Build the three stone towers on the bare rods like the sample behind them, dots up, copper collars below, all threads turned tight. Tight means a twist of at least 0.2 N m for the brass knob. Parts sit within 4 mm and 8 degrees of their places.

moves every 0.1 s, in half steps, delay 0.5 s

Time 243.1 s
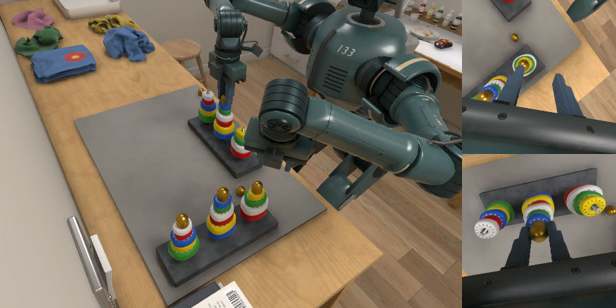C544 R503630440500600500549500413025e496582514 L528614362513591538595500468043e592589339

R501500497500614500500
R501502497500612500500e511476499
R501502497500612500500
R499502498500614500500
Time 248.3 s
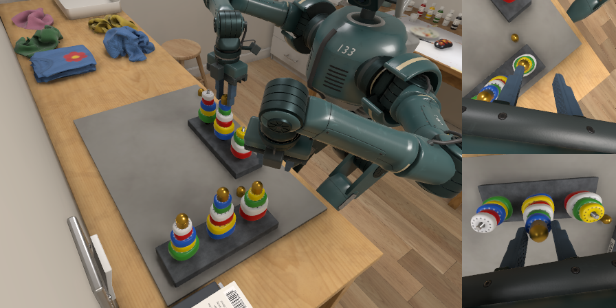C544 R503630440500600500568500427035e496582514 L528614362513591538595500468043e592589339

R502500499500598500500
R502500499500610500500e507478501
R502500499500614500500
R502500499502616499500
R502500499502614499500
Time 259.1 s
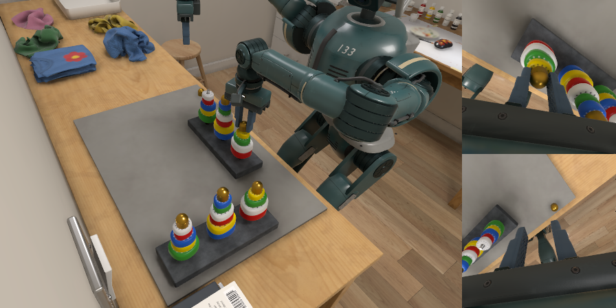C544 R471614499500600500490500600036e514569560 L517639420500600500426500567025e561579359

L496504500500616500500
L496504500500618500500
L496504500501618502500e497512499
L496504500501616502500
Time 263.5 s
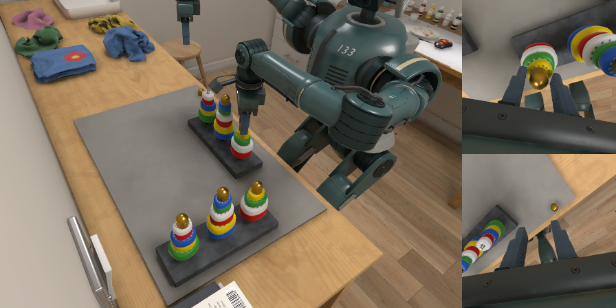C544 R471614499500600500490500600036e513569560 L516639420500600500487500599036e560583359

L500500500500390500500
L500500500500406500500
L500500500500426500500
L500500500500458500500
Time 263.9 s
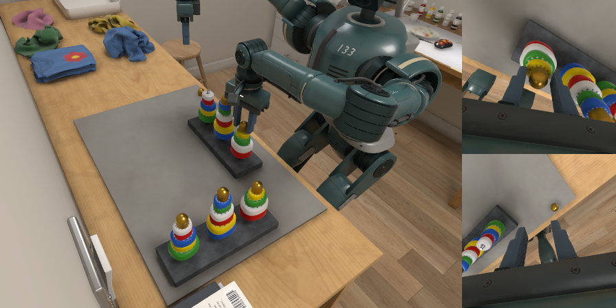C544 R471614499500600500490500600036e513569560 L516639420500600500418500557036e561578360

hold
L500500500
L500500500500500500500
hold
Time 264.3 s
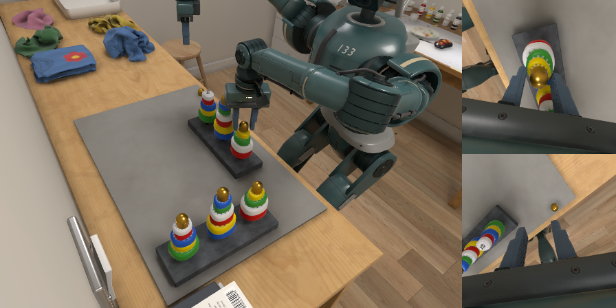C544 R471614499500600500490500600036e513569560 L517639420500600500402500483036e562575361

hold
L500500500500528500465
L500500500500560500500e499506498
L499500498500586500500
L499500498500602500500
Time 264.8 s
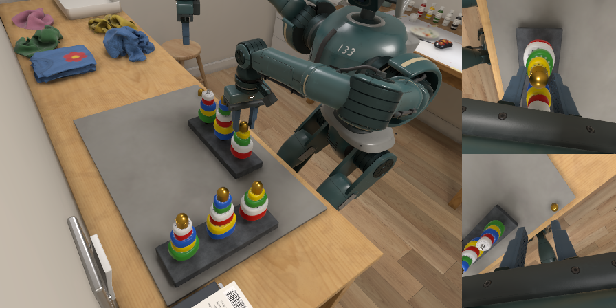C544 R471614499500600500490500600036e513569560 L516639420500600500407500465036e562574361

L499500498501610502500
L497500499501612502500
L497500499500614500500
L497500499501614502500
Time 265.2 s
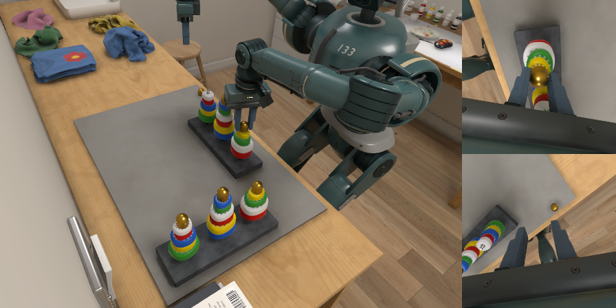C544 R471614499500600500490500600036e513569560 L517639420500600500401500485026e562575361

L497500499501612502500e498512496
L497500499501614502500
L497500499501614502500
L496500500501612502500
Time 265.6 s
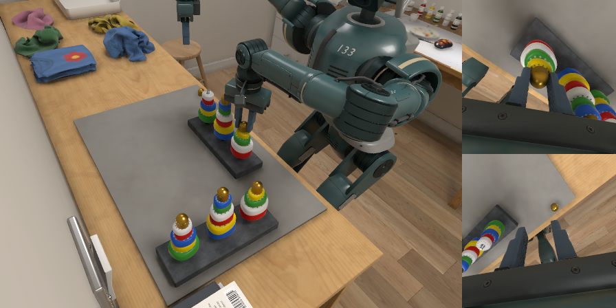C544 R471614499500600500490500600036e514569560 L517640420500600500420500559025e561579359

L496500500501612502500
L496500500501614502500
L496500502503614501500
L496500502503614501500e499510498
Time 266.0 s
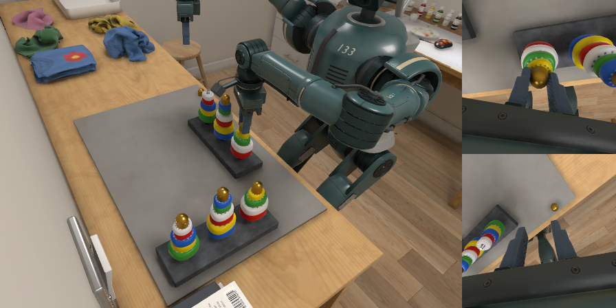C544 R471614499500600500490500600036e513568560 L517640420500600500491500600025e560583359

L496500502503612501500
L498500501501614502500
L498500501501614502500
L498500501503612501500
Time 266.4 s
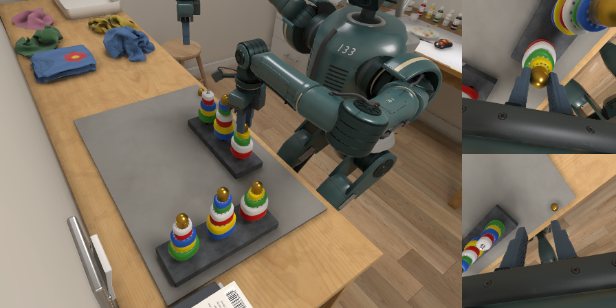C544 R471614499500600500490500600036e513569560 L517640420500600499567500574025e559587358

L498500501500614500500
L498500501500614500500e498504501
L500500500501612502500
L500500500501614502500
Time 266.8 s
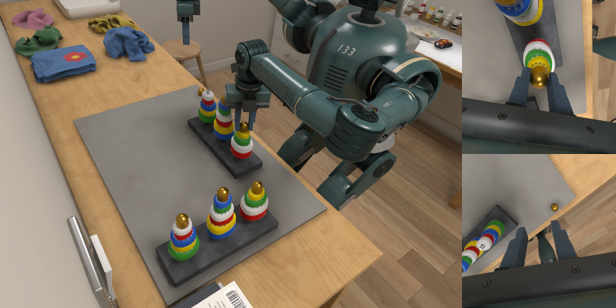C544 R471614499500600500490500600036e513569560 L517640420500600499600500499025e559589358

L500500500500614500500
L500500500500614500500
L500500500500614500500
L499500498500610500500
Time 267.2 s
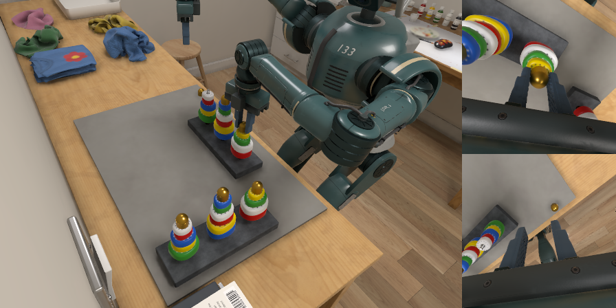C544 R471614499500600500490500600036e513569560 L516640420500600500566500425025e559592358

L501500497500594500500
L501500497500568500510
L501500497500514500500e502494499
L499500498500460500500
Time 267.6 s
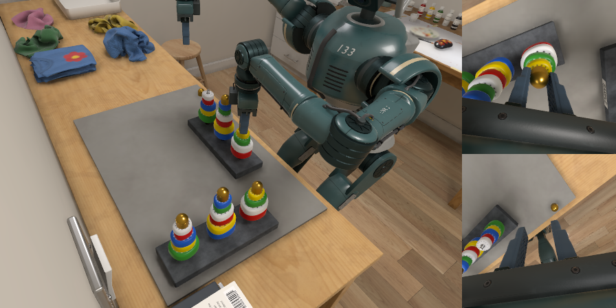C544 R471614499500600500490500600036e513569560 L516640420500600500489500401025e558594358

L500500500500418500500
L501500502502396499500
L500500500500388500500
L500500500500386500500
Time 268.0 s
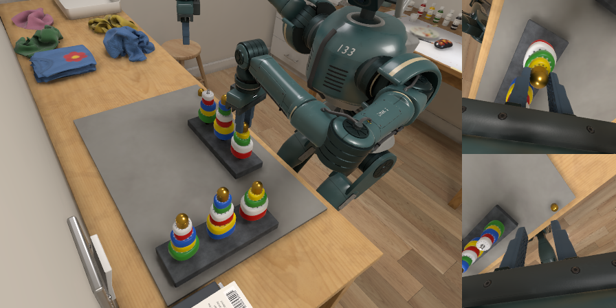C544 R471614499500600500490500600036e513569560 L516640420500600500429500430026e558596358

L500500500500386500500e503482501
L500500500500386500500
L500500500500386500500
L500500500502388499500
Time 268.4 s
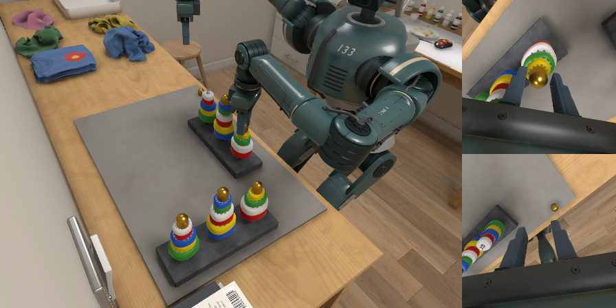C544 R471614499500600500490500600036e513569560 L516640420500600500471500404035e558595358

L500500500502386499500
L500500500500386500500
L500500500499386498500e503484501
L500500500499388498500
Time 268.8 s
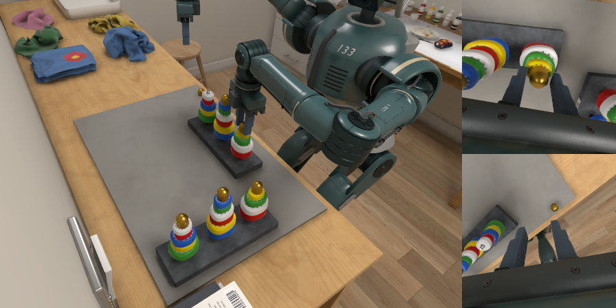C544 R471614499500600500490500600036e513569560 L516640420500600500552500415035e559592358

L500500500500388500500
L501500502500388500500
L500500500500386500500
L498498501500388500500e504480503
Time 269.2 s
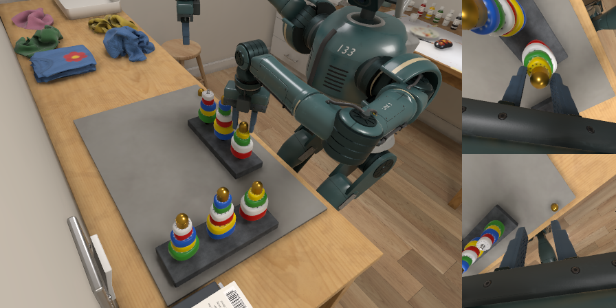C544 R471614499500600500490500600036e513569560 L516640420500600500598500482035e559590358

L500500500500386500500
L500500500499386498500
L500500500499386498500
L501500502500386500500
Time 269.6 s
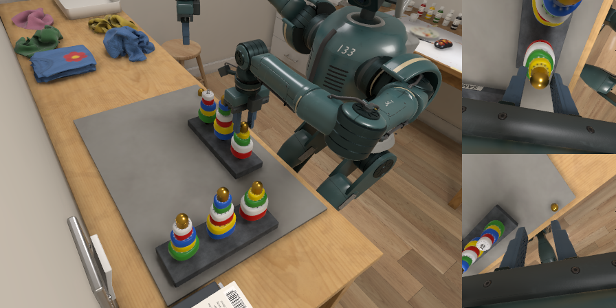C544 R471614499500600500490500600036e513569560 L517640420500600500579500561035e560588358

L501500502500388500500
L500500500500388500500e505478504
L500500500500388500500
L500500500500386500500
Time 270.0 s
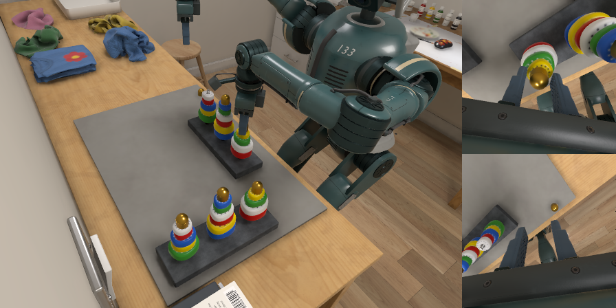C544 R471614499500600500490500600036e513569560 L516640420500600500508500600035e560584359

L500500500499388498500
L500500500501390497500
L500500500500404500500
L500500500500426500500e505480504
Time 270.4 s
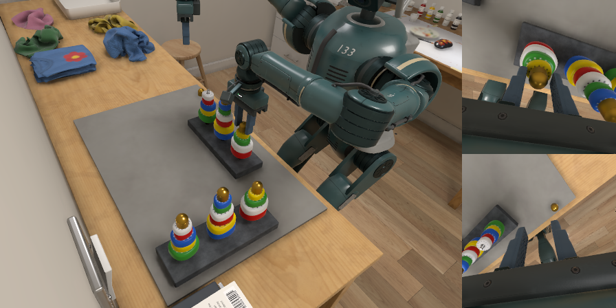C544 R471614499500600500490500600036e513569560 L516640420500600500432500573035e561581359

L500500500500460500500
L500498500500486500500
hold
L500500500
